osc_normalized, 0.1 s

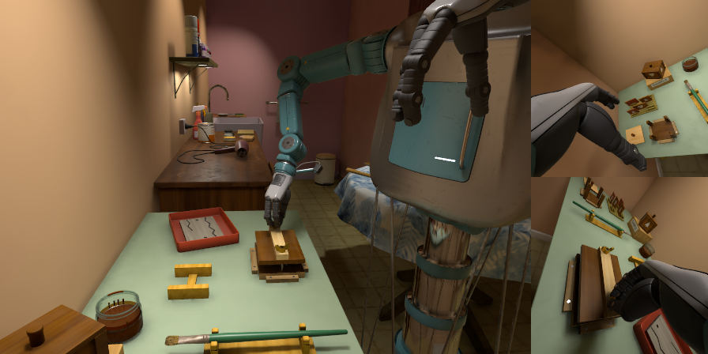R 309 -304 889, 0 1 -100, 88 48 0, 2, tips 18 40 122, 23 56 124, 6 57 123. L 444 247 1254, 0 0 -100, -100 0 0, 96, tips 15 12 123, 21 -106 124, 4 -106 125. Base. Camera 766 469 1279, -46 -85 -28, -88 47 1

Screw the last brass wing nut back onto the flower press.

[0.003, 0.001, -0.002, -0.003, 0.006, -0.193, 0.92, -0.003, -0.021, 0.006, 0.001, 0.008, 0.002, 0.000, 0.008, 0.003, 0.000, 0.000, 0.000, 0.000, 0.000, 0.000, -1.00, 0.000, 0.000, 0.000, 0.000, 0.000, 0.000, 0.000, 0.000, 0.000, 0.000, 0.000, 0.000]
